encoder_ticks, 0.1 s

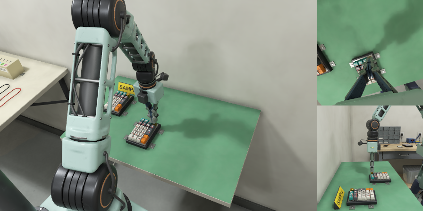R joints -18 36 3 110 -3 34 22, 468 163 64, 1 0 -100, 2 -100 0, 0. Torso joints 430. Base. Camera -106 -338 847, 57 46 -69, 55 -83 -10
1839,2461,2078,3295,2014,2431,2295,0,430,0,0,2048

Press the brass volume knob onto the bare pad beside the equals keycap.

1838,2472,2077,3294,2013,2421,2296,0,430,0,0,2048
